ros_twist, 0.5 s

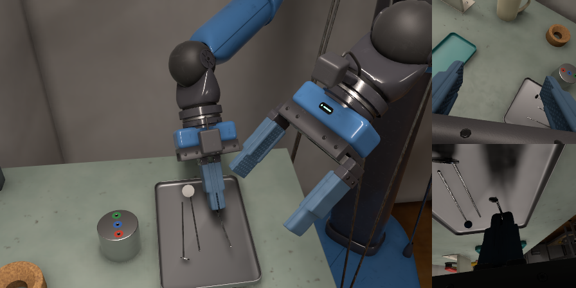R 518 -51 899, 37 52 -77, -81 58 0, 1. L 608 96 1079, 72 -26 -64, -34 -94 0, 94. Camera 940 287 1453, -61 -49 -63, -63 78 0

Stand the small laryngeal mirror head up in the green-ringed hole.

right_twist: {linear: {x: -0.001, y: -0.001, z: 0.008}, angular: {x: 0.00, y: -0.01, z: 0.01}}
right_gripper: {position: 0.000}
left_twist: {linear: {x: 0.000, y: 0.000, z: 0.000}, angular: {x: 0.00, y: 0.00, z: 0.00}}
left_gripper: {position: 0.094}
